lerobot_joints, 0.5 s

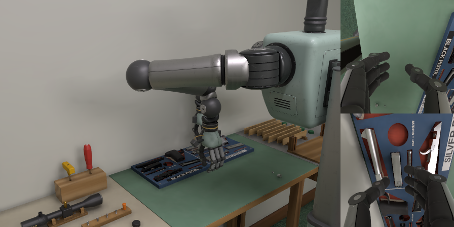R joints 87 3 -122 58 -60 14 -30, 616 -62 78, 0 0 -100, -100 1 0, 28, tips 0 -24 145, 23 22 147, 0 22 147, -23 22 147. L joints 85 42 -110 137 -76 -20 3, 317 177 135, 0 0 -100, 100 0 0, 29, tips 0 24 145, 23 -23 146, 0 -23 147, -23 -23 147. Torso joints 888. Base. Camera -528 1012 739, 75 -58 -32, -61 -79 0
{"right_j1.pos": 86.9, "right_j2.pos": 3.4, "right_j3.pos": -122.5, "right_j4.pos": 58.0, "right_j5.pos": -59.9, "right_j6.pos": 13.9, "right_j7.pos": -29.9, "right_grip.pos": 22, "right_thumb_x.pos": 0.0, "right_thumb_y.pos": -23.6, "right_thumb_z.pos": 145.1, "right_index_x.pos": 23.0, "right_index_y.pos": 21.5, "right_index_z.pos": 146.8, "right_middle_x.pos": 0.0, "right_middle_y.pos": 21.9, "right_middle_z.pos": 146.7, "right_ring_x.pos": -23.0, "right_ring_y.pos": 21.9, "right_ring_z.pos": 146.6, "left_j1.pos": 84.5, "left_j2.pos": 42.4, "left_j3.pos": -110.0, "left_j4.pos": 136.5, "left_j5.pos": -76.0, "left_j6.pos": -19.9, "left_j7.pos": 2.6, "left_grip.pos": 23, "left_thumb_x.pos": 0.0, "left_thumb_y.pos": 24.4, "left_thumb_z.pos": 144.7, "left_index_x.pos": 23.0, "left_index_y.pos": -23.2, "left_index_z.pos": 146.4, "left_middle_x.pos": 0.0, "left_middle_y.pos": -22.7, "left_middle_z.pos": 146.6, "left_ring_x.pos": -23.0, "left_ring_y.pos": -22.9, "left_ring_z.pos": 146.5, "t1.pos": 888.2, "forward.pos": 0.0, "left.pos": 0.0, "turn_left.pos": 0.0}

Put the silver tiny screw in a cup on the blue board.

{"right_j1.pos": 87.4, "right_j2.pos": 5.9, "right_j3.pos": -121.1, "right_j4.pos": 64.4, "right_j5.pos": -60.2, "right_j6.pos": 10.7, "right_j7.pos": -27.3, "right_grip.pos": 22, "right_thumb_x.pos": 0.0, "right_thumb_y.pos": -24.0, "right_thumb_z.pos": 145.1, "right_index_x.pos": 23.0, "right_index_y.pos": 21.7, "right_index_z.pos": 146.8, "right_middle_x.pos": 0.0, "right_middle_y.pos": 22.0, "right_middle_z.pos": 146.6, "right_ring_x.pos": -23.0, "right_ring_y.pos": 22.4, "right_ring_z.pos": 146.5, "left_j1.pos": 84.5, "left_j2.pos": 42.4, "left_j3.pos": -110.0, "left_j4.pos": 136.6, "left_j5.pos": -76.0, "left_j6.pos": -20.0, "left_j7.pos": 2.7, "left_grip.pos": 24, "left_thumb_x.pos": 0.0, "left_thumb_y.pos": 24.9, "left_thumb_z.pos": 144.9, "left_index_x.pos": 23.0, "left_index_y.pos": -23.5, "left_index_z.pos": 146.5, "left_middle_x.pos": 0.0, "left_middle_y.pos": -22.9, "left_middle_z.pos": 146.6, "left_ring_x.pos": -23.0, "left_ring_y.pos": -23.0, "left_ring_z.pos": 146.6, "t1.pos": 888.2, "forward.pos": 0.0, "left.pos": 0.0, "turn_left.pos": 0.0}
